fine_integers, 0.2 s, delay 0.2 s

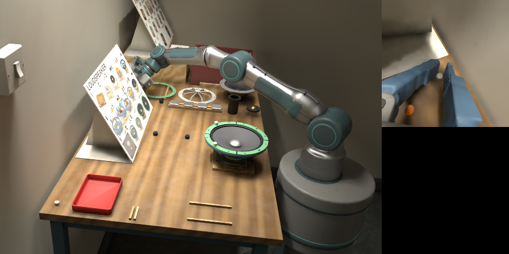R 888 29 21, 42 65 -63, 90 -38 21, 15. Base. Camera -15 1319 762, 35 -80 -49, -90 -44 8
88823,2880,2141,-20835,-15423,-11527,1450,0,0,0

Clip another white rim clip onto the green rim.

88944,2855,1487,-20836,-15418,-11528,1450,-5,-1,0
